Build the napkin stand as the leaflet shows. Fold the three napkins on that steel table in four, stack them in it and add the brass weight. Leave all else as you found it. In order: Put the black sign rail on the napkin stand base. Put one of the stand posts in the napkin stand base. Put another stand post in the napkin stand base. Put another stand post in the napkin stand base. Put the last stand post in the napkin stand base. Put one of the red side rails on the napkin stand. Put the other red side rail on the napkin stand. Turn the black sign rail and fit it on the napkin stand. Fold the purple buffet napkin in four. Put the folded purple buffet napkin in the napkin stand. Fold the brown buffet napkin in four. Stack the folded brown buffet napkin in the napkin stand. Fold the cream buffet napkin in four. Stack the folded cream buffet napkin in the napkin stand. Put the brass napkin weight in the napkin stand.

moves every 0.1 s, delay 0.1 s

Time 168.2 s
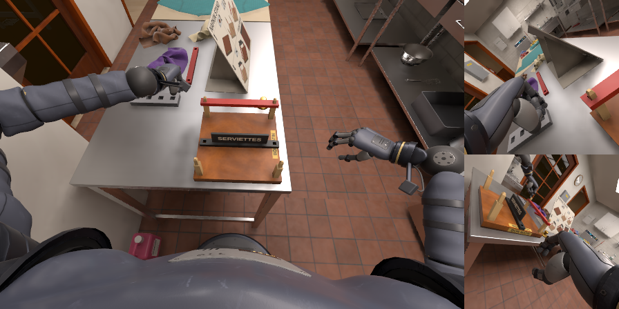C560 R581633326469591528433458561034t515522625i524571626m506572625r490540566l479539560e602620225 L452623387505595530484531406000t521456580i517452625m506457575r490460566l478461560e383568300 E505560

L500501500
hold
hold
hold
L499501510501500500500
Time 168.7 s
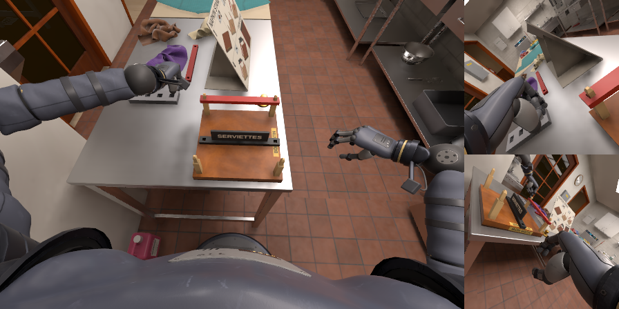C560 R581631326469591529433458561034t515522625i524571626m506572625r490540566l479539560e603621226 L452621387505595531484531406000t521456580i517452625m506457575r490460566l478461560e383568300 E505560

L497501521502500500500
L496502532504501500500
L495503540505500499500
L496505543505500499500
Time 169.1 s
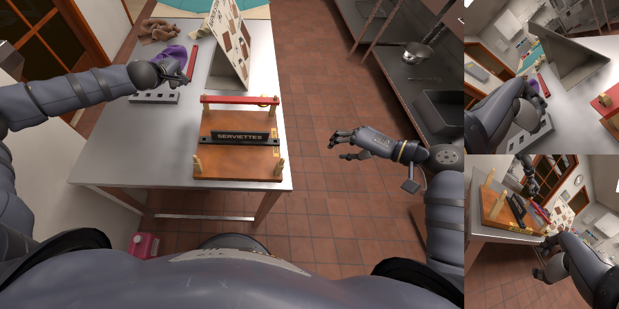C560 R581631326469591529433458561034t515522625i524571626m506572625r490540566l479539560e603621226 L451622395505594533484534407000t521456580i517452625m506457575r490460566l478461560e386569303 E505560

L496508541504500499500
L497511537503500500500e523505516
L498514534503500500500e525505516
L498515533
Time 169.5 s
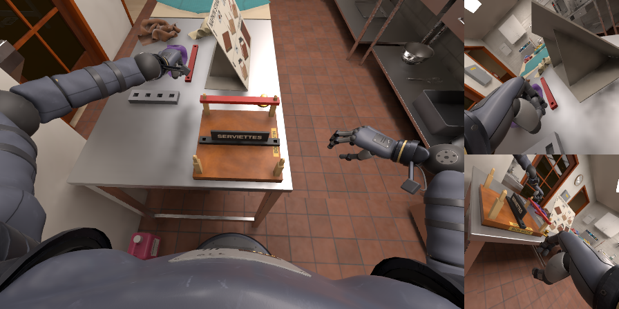C560 R581632326469591528433458561034t515522625i524571626m506572625r490540566l479539560e603621226 L449625413507592538484539409000t521456580i517452625m506457575r490460566l478461560e395572310 E505560

L498517531502500500500
L499517529502500500500
L499518524
L499517514
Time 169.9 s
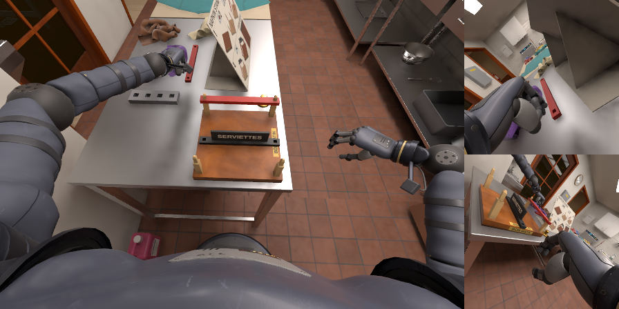C560 R581632326469591528433458561034t515522625i524571626m506572625r490540566l479539560e603621226 L449632427507591541484541410000t521456580i517452625m506457575r490460566l478461560e408575316 E505560

L500515506
L500512501
L499508500
hold
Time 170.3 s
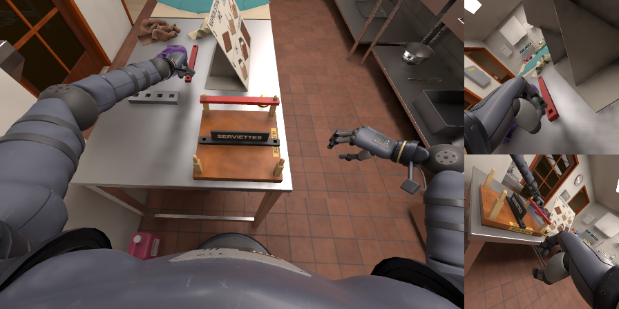C560 R581632326469591528433458561034t515522625i524571626m506572625r490540566l479539560e603621226 L449639431507591541484542410000t521456580i517452625m506457575r490460566l478461560e416578319 E505560

hold
L500500500
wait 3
L500501500
L500503500
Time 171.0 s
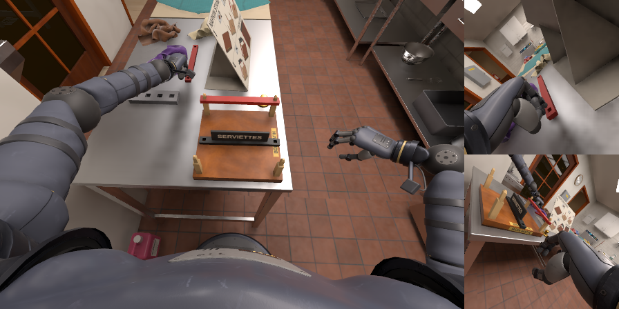C560 R581632326469591528433458561034t515522625i524571626m506572625r490540566l479539560e603621226 L449640431507591541484542410000t521456580i517452625m506457575r490460566l478461560e416579319 E505560

L500506500501500499500
L499507500
L499508499500499500500
L500508499
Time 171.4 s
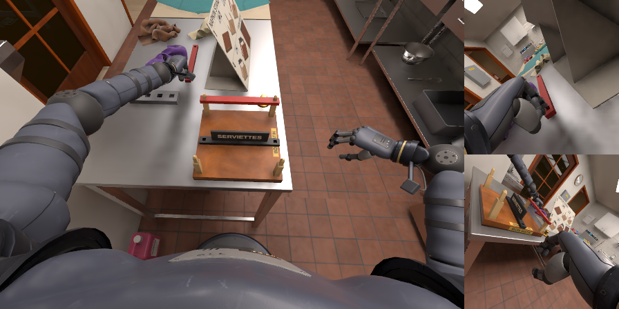C560 R581632326469591528433458561034t515522625i524571626m506572625r490540566l479539560e603621226 L448642431508591542484543411000t521456580i517452625m506457575r490460566l478461560e417581318 E505560

L500506500
L500504500
hold
hold
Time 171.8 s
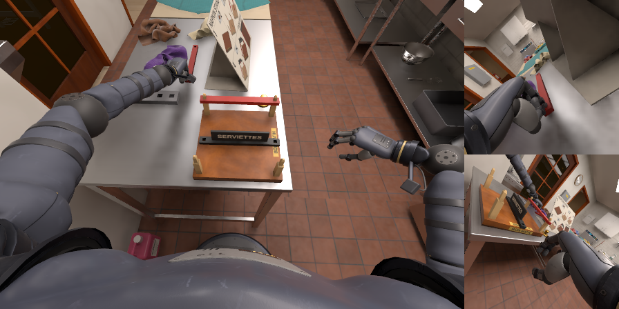C560 R581632326469591528433458561034t515522625i524571626m506572625r490540566l479539560e603621226 L448644431507591542485542411000t521456580i517451625m506457575r490460566l478461560e418582318 E505560

hold
L501501497498500500500
L501501493496500501500
L502500489492500501500i500502499
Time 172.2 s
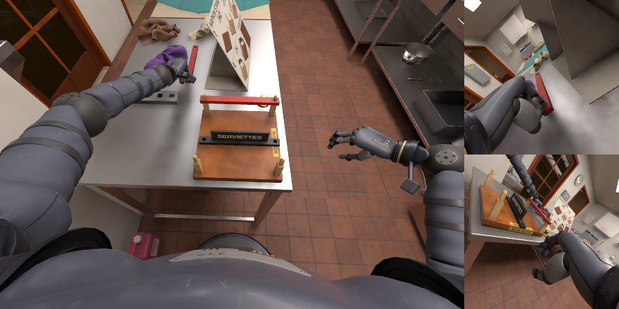C560 R581632326469591528433458561034t515522625i524571626m506572625r490540566l479539560e603621226 L449645430507591540485541410000t521456580i517451625m506457575r490460566l478461560e418582318 E505560

L502499486490500501500e493475506
L501499485489500502500e494475505
L501499484488500502500i500502499e496480505
L503499484488500502500i500501500
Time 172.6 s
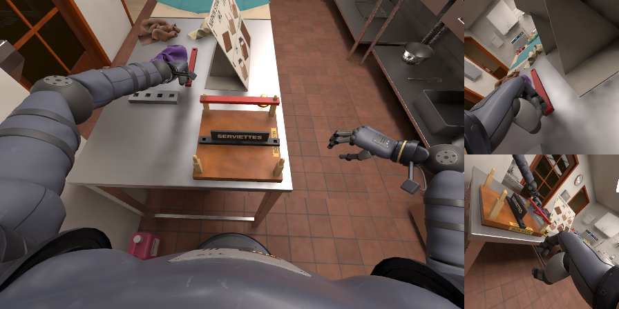C560 R581632326469591528433458561034t515522625i524571626m506572625r490540566l479539560e603621226 L449645423504596527484527405000t521456580i517452624m506457575r490460566l478461560e415573320 E505560

L503499484489500502500
L503499482490500501500i500502500
L503499480491500501500i500501500
L503500477493500501500
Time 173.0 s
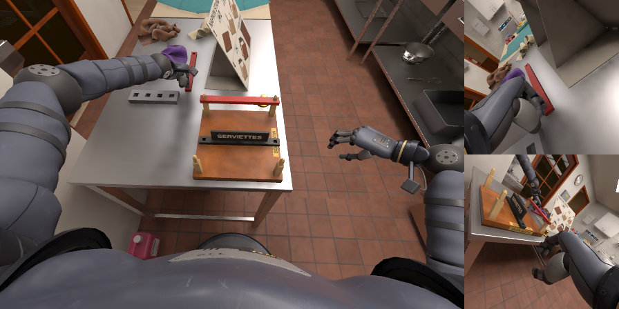C560 R581632326469591528433458561034t515522625i524571626m506572625r490540566l479539560e603621226 L450644415502599511484511402000t521456580i517454624m506457575r490460566l478461560e413568320 E505560

L503500474495500501500i499499500e484488494
L504499473496501501500e484488494
L504500472496500501500e485491494
L503500472496500500500e484492492
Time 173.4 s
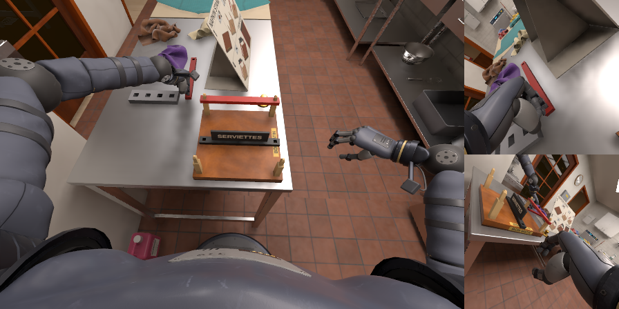C560 R581632326469591528433458561034t515522625i524571626m506572625r490540566l479539560e603621226 L452644404500600504483504401000t521456580i518454624m506457575r490460566l478461560e407563318 E505560

L502500471
L501500469499500500500i499498501
L500501468i500498501
L500500469
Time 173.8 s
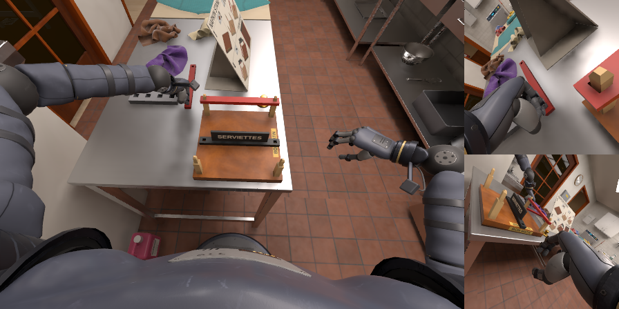C560 R581632326469591528433458561034t515522625i524571626m506572625r490540566l479539560e603621226 L452645390500600501484501401000t521456580i517453624m506457575r490460566l478461560e399562314 E505560

L500501468i500499500
L499501468e485498489
L499501468
L499501468
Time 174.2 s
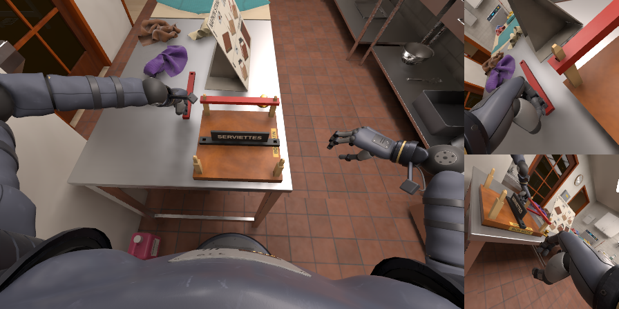C560 R581632326469591528433458561034t515522625i524571626m506572625r490540566l479539560e603621226 L452645377500600501484501401000t521456580i518454624m506457575r490460566l478461560e391561308 E505560

L499501468i499497501
L499501468
L499500470i499497501
L500501475
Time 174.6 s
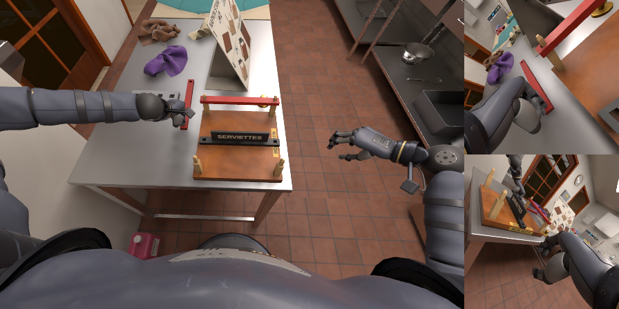C560 R581632326469591528433458561034t515522625i524571626m506572625r490540566l479539560e603621226 L452645363500600501484501401000t521456580i517452625m506457575r490460566l478461560e384562303 E505560

L500501482e495498495
L500501491e499498499
L500501497i500501500
hold
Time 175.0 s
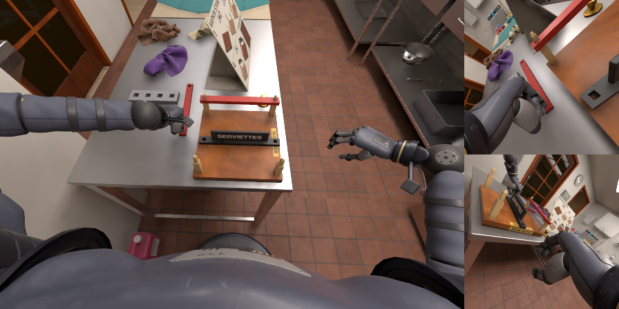C560 R581632326469591528433458561034t515522625i524571626m506572625r490540566l479539560e603621226 L452645356500600501484501401000t521456580i517450625m506457575r490460566l478461560e381562300 E505560

Li500501500
hold
hold
L500497501
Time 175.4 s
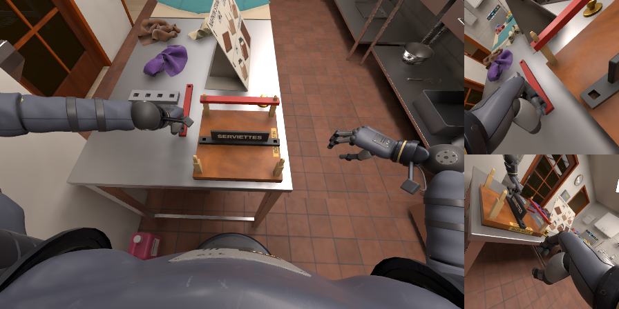C560 R581632326469591528433458561034t515522625i524571626m506572625r490540566l479539560e603621226 L451645356500600501484501401000t521456580i517453624m506457575r490460566l478461560e381562300 E505560

L500493500
L500487500
L500484501500501500500
L499484503500503500500i500499500
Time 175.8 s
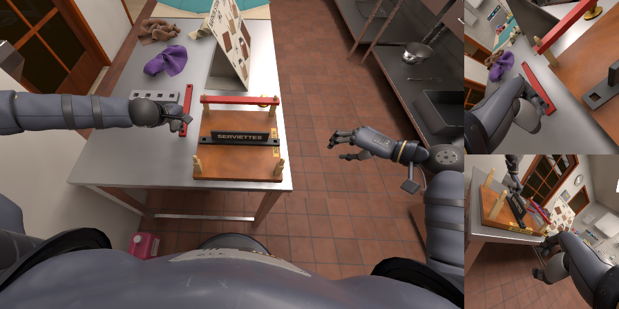C560 R581632326469591528433458561034t515522625i524571626m506572625r490540566l479539560e603621226 L452641356500600501483501401000t521456580i517453624m506457575r490460566l478461560e381561299 E505560

L498484505500506500500
L497486508499511500500
L497488510499515500500
L496488511500516500500i500498501
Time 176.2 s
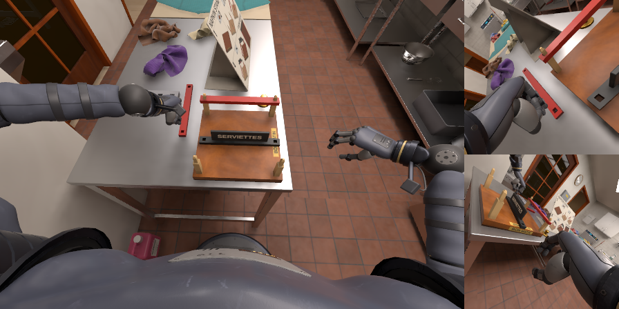C560 R581632326469591528433458561034t515522625i524571626m506572625r490540566l479539560e603621226 L451635359500600500471500404000t521456580i518454624m506457575r490460566l478461560e379557297 E505560

Re501500500 L496488512500517500500e500485499
L496488512500517500500
L496488513500517500500
L495488512500517500500
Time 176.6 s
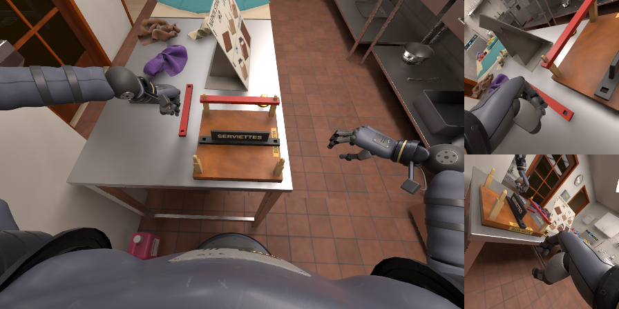C560 R581631326469591528433458561034t515522625i524571626m506572625r490540566l479539560e603621226 L449629364500600500448500414000t521456580i518452625m506457575r490460566l478461560e379551297 E505560

L496488512500517500500
L496489512500517501500
L496489512500517500500
L497491509500514500500
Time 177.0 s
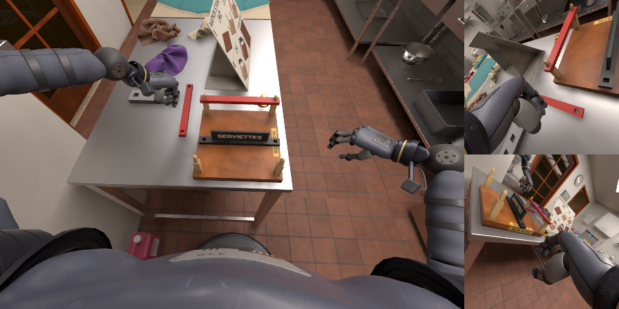C560 R581631326469591529433458561034t515522625i524571626m506572625r490540566l479539560e603621226 L447624370500600500429500430000t521456580i518452625m506457575r490460566l478461560e380548298 E505560

L498493506500510500500
L499496503500505500500
hold
hold
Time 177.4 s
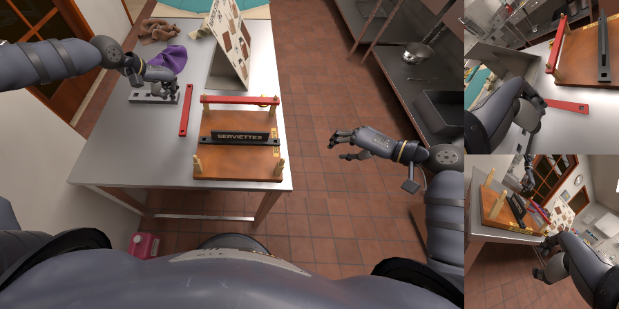C560 R581632326469591528433458561034t515522625i524571626m506572625r490540566l479539560e603621226 L446622372500600500421500439000t521456580i518452625m506457575r490460566l478461560e381550299 E505560

hold
Lt500500508i499491503m499500504
L500500500t498509529i500477504m499495521
Lt495533542i502458503m498473543l501500500
Lt495551533i504453498m500448544
Lt496545515i505466497m499445527
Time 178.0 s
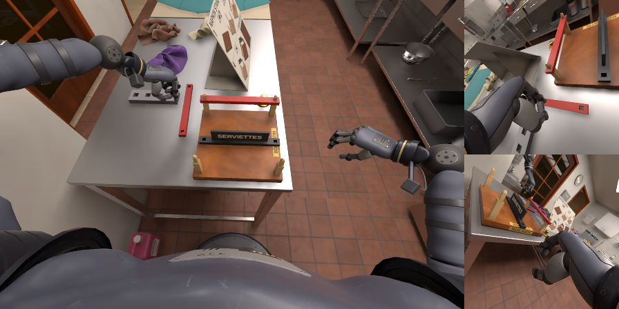C560 R581632326469591528433458561034t515522625i524571626m506572625r490540566l479539560e603621226 L446622372500600500421500439008t519464609i518432629m505451599r490460566l478461560e381550299 E505560

Lt498527501i505480496m502467507
Lt499511498m502483500
hold
hold
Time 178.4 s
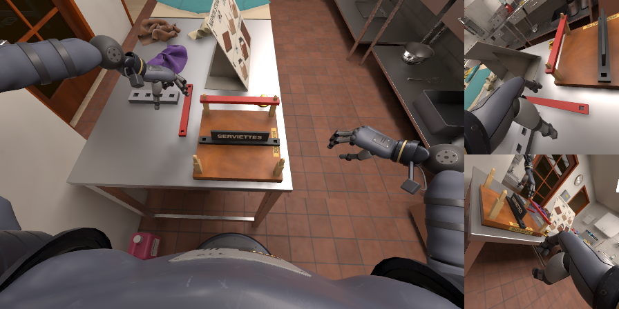C560 R581632326469591528433458561034t515522625i524571626m506572625r490540566l479539560e603621226 L446622372500600500421500439096t515510624i523396625m506398626r490460566l478461560e381550299 E505560

L501500502500504500500t500495501i500504500m500504499e502499502
L502500505500508500500t500487501i500511500m500512499e506503507
L503501508500512500500t500485501i500510500m500512500e509505510
L504501511500515500500t500487500i500507498m500513500e512509513
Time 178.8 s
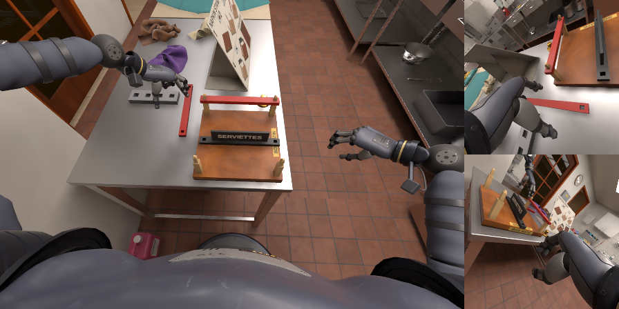C560 R581632326469591529433458561034t515522625i524571626m506572625r490540566l479539560e603621226 L447622373500600500417500444090t515506624i523402627m507399625r490460566l478461560e382551300 E505560

L504500512500517500500t500488500i500508499m500513500
L504501511500517500500t500487500i500512500m500512500
L504501511500517500500t500487500i500513500m500512500
L504501511500517500500t500490500i500512500m500511500
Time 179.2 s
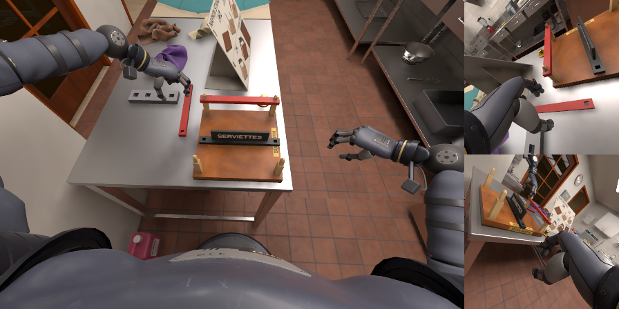C560 R581631326469591528433458561034t515522625i524571626m506572625r490540566l479539560e603621226 L448622378500600500406500465059t515489624i523415625m507416625r490460566l478461560e388555306 E505560

L504502510500517500500t500499500i500501500m500502500l501500499
L504504509501516500500t501494499i500503500m500503499r500499498l501499498
L504506509501514500500t500501500i500501500m499500500r500499500l501500500
L503508508500510500500t500496500i500504500m500504500r500499500l500499500
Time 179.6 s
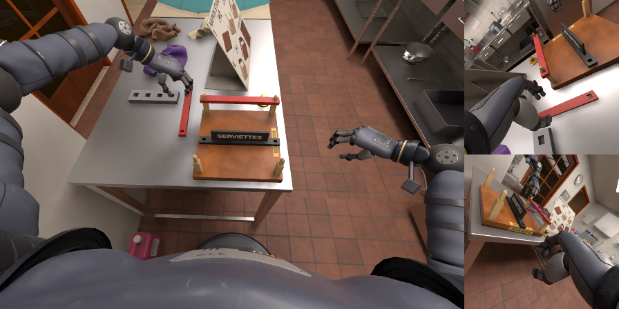C560 R581631326469591528433458561034t515522625i524571626m506572625r490540566l479539560e603621226 L450623382500600500400500490043t515481624i524423625m507424625r490460566l479461559e396559313 E505560

L503511507500506500500t499500500r500500501l500500501
L503514506500502500500t500496500m500501500
L503516504t501491498i500504499m500503499r500500498l500500498e511506506
L502516503t500501500i500501500m500500501r500500501l500501500
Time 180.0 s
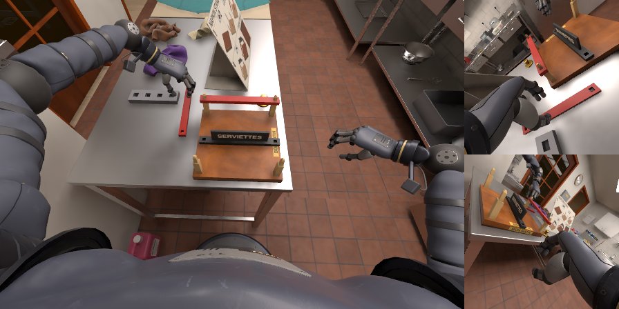C560 R581631326469591528433458561034t515522625i524571626m506572625r490540566l479539560e603621226 L452628385500600500400500501036t515478624i523427625m506427625r490460566l479461559e404563317 E505560

L501513503r500500501l500500501
L501510502m500499501
hold
hold
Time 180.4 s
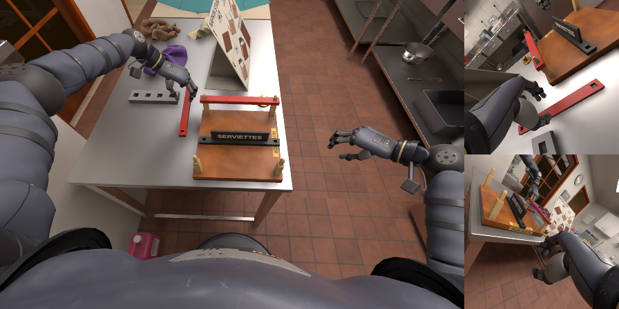C560 R581632326469591528433458561034t515522625i524571626m506572625r490540566l479539560e603621226 L452634387500600500400500500036t515478624i524428625m506427626r490460566l478461560e407566318 E505560

hold
hold
hold
L500502500
L500505500
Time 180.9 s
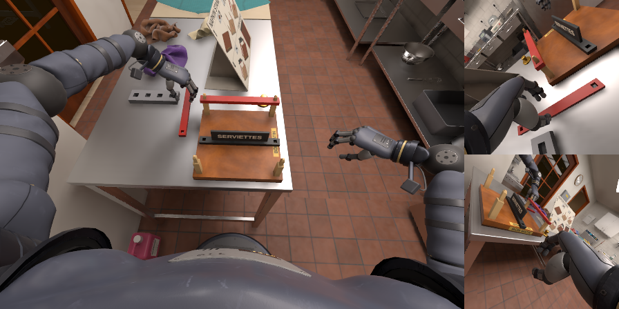C560 R581632326469591528433458561034t515522625i524571626m506572625r490540566l479539560e603621226 L452634387500600500400500500036t515479624i524428625m506427626r490460566l478461560e407566318 E505560

L500508500
L499510500
L499511500500499500500
L500511499
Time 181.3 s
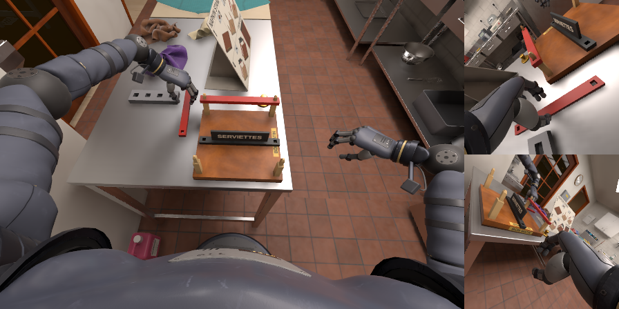C560 R581632326469591528433458561034t515522625i524571626m506572625r490540566l479539560e603621226 L452637387500600500400500500036t515479624i524428625m506427626r490460566l478461560e408568318 E505560

L500511499
L500511500
L500511500
L500511500
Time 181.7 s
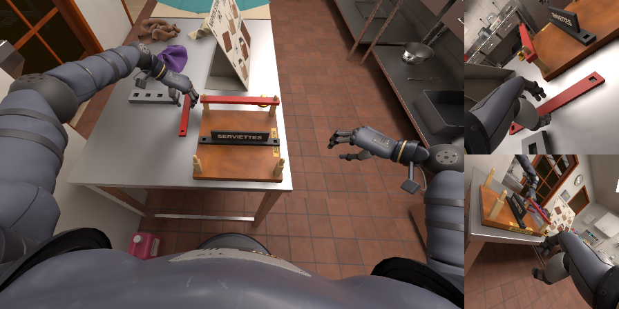C560 R581632326469591528433458561034t515522625i524571626m506572625r490540566l479539560e603621226 L452643387500600500400500499036t515479624i524428625m506427626r490460566l478461560e409571318 E505560

L500508500
L500506499
hold
hold
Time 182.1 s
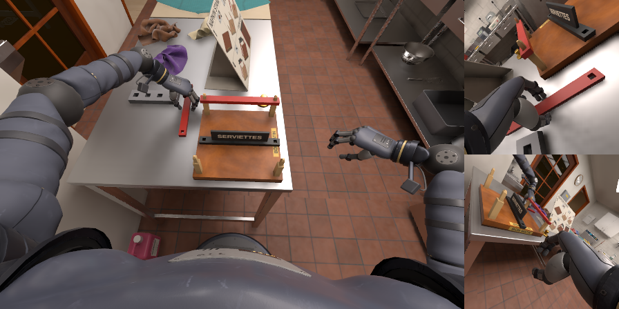C560 R581632326469591528433458561034t515522625i524571626m506572625r490540566l479539560e603621226 L452646387500600500400500499036t515479624i524428625m506427626r490460566l478461560e411573318 E505560

hold
Lt500495500i500505500m500506500
hold
Lt500495500i500505500m500506500
Lt500496500i500505500m500506500
Lt500496500i500505500m500506500
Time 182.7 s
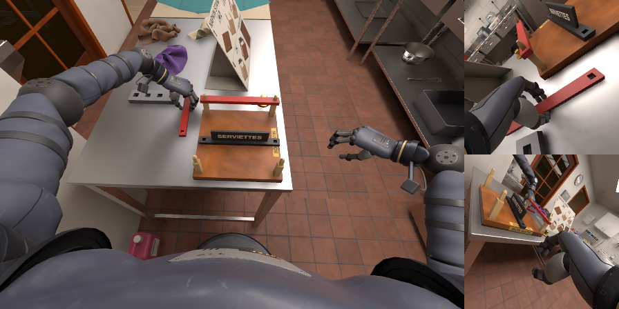C560 R581632326469591528433458561034t515522625i524571626m506572625r490540566l479539560e603621226 L452646387500600500400500499027t515475624i524433625m506433626r490460566l478461560e411573318 E505560

Lt500501500i500505500m500501500
Lt500498500i500501500m500502499
Lt501491498i500502499m500504498r500500498l501500498
Lt501485496i499504498m500506497r500500497
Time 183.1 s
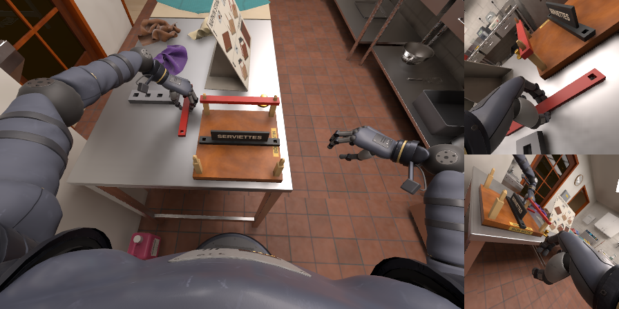C560 R581632326469591528433458561034t515522625i524571626m506572625r490540566l479539560e603621226 L452646387500600500400500499024t515475625i524437626m506436626r490460566l478461560e411573318 E505560

Lt501484496i499506498m500507497l501500497
Li499507498m499508497r500500497
Lr500500497l501500497
Lr500500497
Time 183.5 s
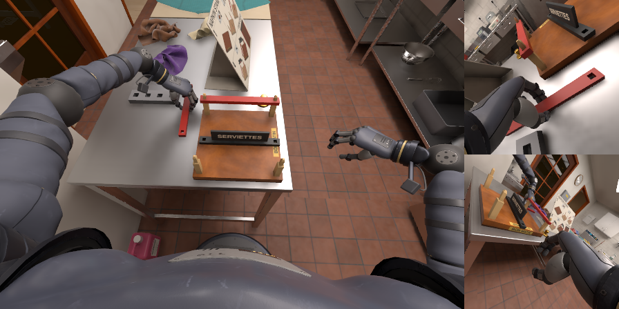C560 R581632326469591528433458561034t515522625i524571626m506572625r490540566l479539560e603621226 L452646387500600500400500499021t515473624i524436625m506436625r490460563l479461557e411573318 E505560

Lr500500497l500500498
Lr500500497l500500498
hold
Lr500499497l500499498
L500499500
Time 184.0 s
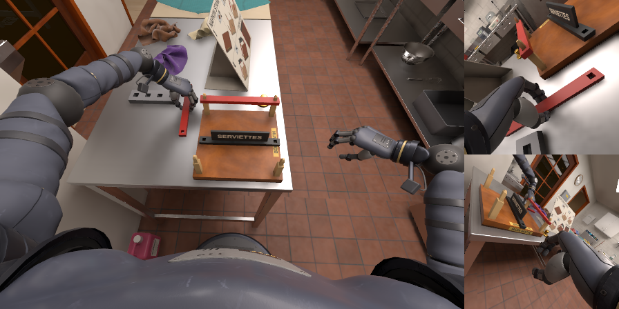C560 R581632326469591528433458561034t515522625i524571626m506572625r490540566l479539560e603621226 L452646387500600500400500499021t515473624i524436625m506437625r490460559l479460553e411573318 E505560

L500498500
L500496501m500507498r499499499l500499499
L500493500500499500500
L500492500
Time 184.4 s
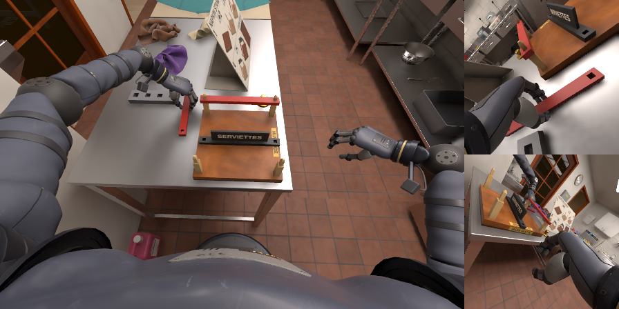C560 R581632326469591528433458561034t515522625i524571626m506572625r490540566l479539560e603621226 L452645387500600500400500499021t515473624i524436625m506436625r490459557l478459552e411573318 E505560

L500492500r500498499l500499499
L500492500
L500491500e497492500
L500489500e496490499
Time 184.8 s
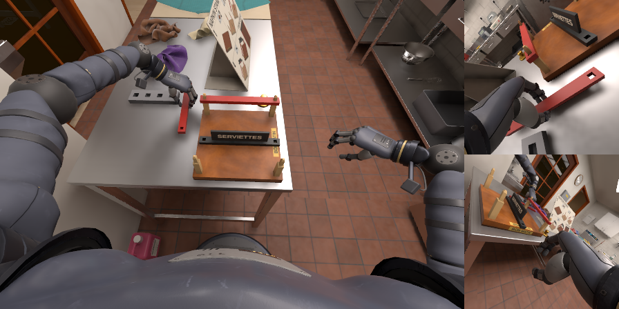C560 R581632326469591528433458561034t515522625i524571626m506572625r490540566l479539560e603621226 L452642387500600500400500498021t515473624i524436625m506436626r490457556l478458551e409571318 E505560

L500485500e495490499
L500484500
L500487500
L500492500
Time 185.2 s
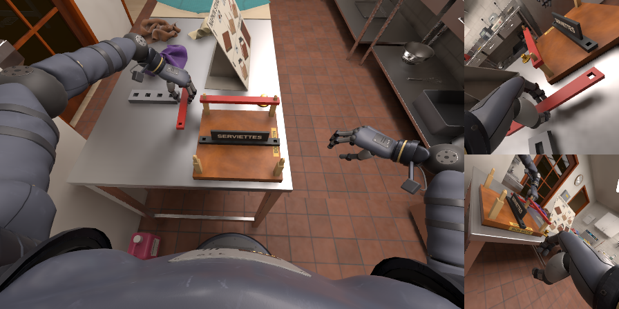C560 R581631326469591528433458561034t515522625i524571626m506572625r490540566l479539560e603621226 L452635387500600500400500498021t515473624i524436625m506436626r490457556l478458551e407567318 E505560

L500496499
hold
L500500500
hold
hold
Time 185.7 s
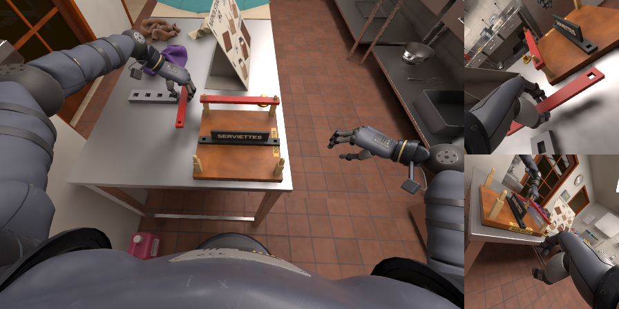C560 R581631326469591528433458561034t515522625i524571626m506572625r490540566l479539560e603621226 L452634387500600500400500498021t515473624i524436625m506436626r490457556l478458551e406566318 E505560

hold
R500498499 L500498500
R500492499e499492500 L500492500e499492500
R500484500e499484500 L500484500e499483500
R500478500e500479501 L500477500e499478499
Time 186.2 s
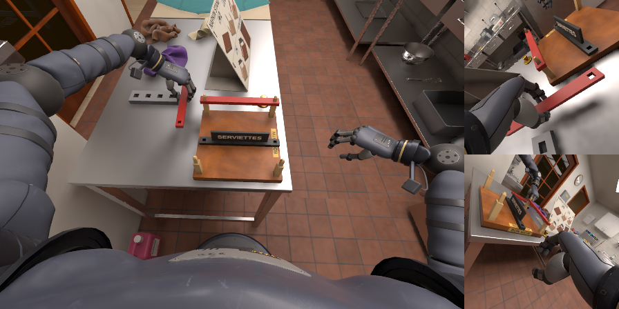C560 R581631326469591528433458561034t515522625i524571626m506572625r490540566l479539560e603622225 L452634387500600500400500498021t515473624i524436625m506436626r490457556l478458551e406567317 E505560

R500475499e501478501 L500475499e498477499
R500475500e501478501 L500475500e498477499
R500478500e501479501 L500477500e499478500
R500481500e500480500 L500480500e499480500
